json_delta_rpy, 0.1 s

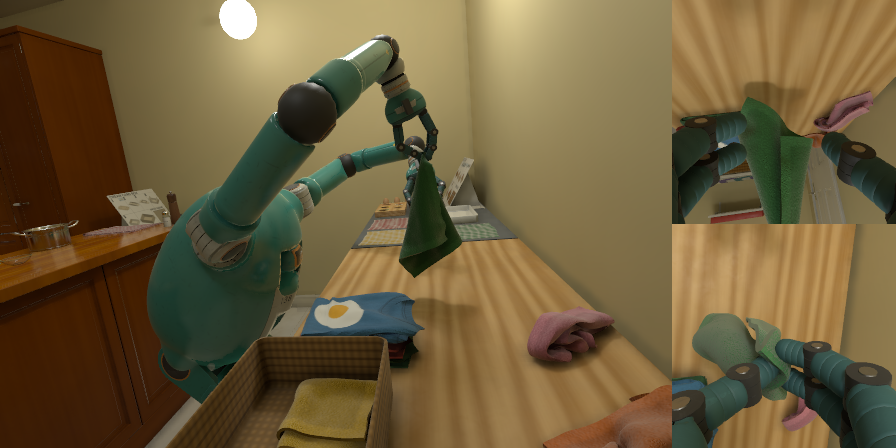R 519 -12 1136, 31 23 -92, 93 14 34, 0, tips 0 -12 145, 12 2 146, -12 4 147. L 516 220 989, 11 -71 -70, 99 -1 16, 50, tips 0 34 145, 12 -33 147, -12 -33 147. Base. Camera 512 -887 1156, -24 95 -18, 97 22 -12

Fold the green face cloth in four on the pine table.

{"right": {"position": {"x": 2.0, "y": 0.8, "z": 0.3}, "rotation": {"roll": 0.1, "pitch": 0.1, "yaw": -4.2}}}
